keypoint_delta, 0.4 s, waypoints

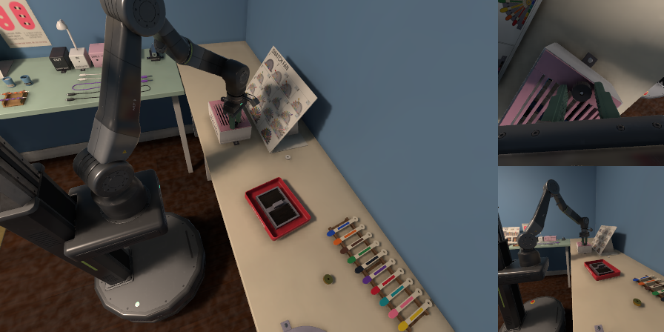R -14 653 750, 0 100 -1, -48 0 -88, 37. Base. Camera 749, 5 78 62, 100 -7 0

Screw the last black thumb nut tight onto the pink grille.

R500500500483499467518500532 B500500500
